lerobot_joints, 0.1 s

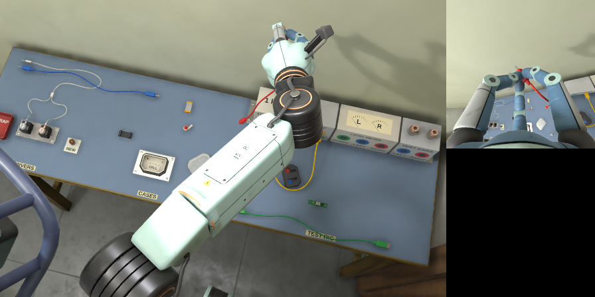R joints 24 -3 96 -114 -44 -102, 568 -73 494, 83 30 -47, -27 -53 -81, 1, tips 0 -3 144, 11 4 146, -10 4 146. Torso joints 234. Base. Camera 35 -135 1323, 31 11 -94, 34 -94 1
{"j1.pos": 24.0, "j2.pos": -3.3, "j3.pos": 96.3, "j4.pos": -114.2, "j5.pos": -44.4, "j6.pos": -101.6, "grip.pos": 1, "thumb_x.pos": 0.0, "thumb_y.pos": -3.5, "thumb_z.pos": 143.9, "index_x.pos": 11.2, "index_y.pos": 4.4, "index_z.pos": 145.8, "middle_x.pos": -10.0, "middle_y.pos": 3.8, "middle_z.pos": 145.9, "t1.pos": 234.4, "forward.pos": 0.0, "left.pos": 0.0, "turn_left.pos": 0.0}

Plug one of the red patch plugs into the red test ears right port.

{"j1.pos": 28.4, "j2.pos": -0.2, "j3.pos": 93.6, "j4.pos": -113.4, "j5.pos": -44.2, "j6.pos": -102.1, "grip.pos": 17, "thumb_x.pos": 0.0, "thumb_y.pos": 10.1, "thumb_z.pos": 135.3, "index_x.pos": -22.8, "index_y.pos": -7.6, "index_z.pos": 119.8, "middle_x.pos": 24.0, "middle_y.pos": -8.2, "middle_z.pos": 119.8, "t1.pos": 234.4, "forward.pos": 0.2, "left.pos": 0.0, "turn_left.pos": 0.0}
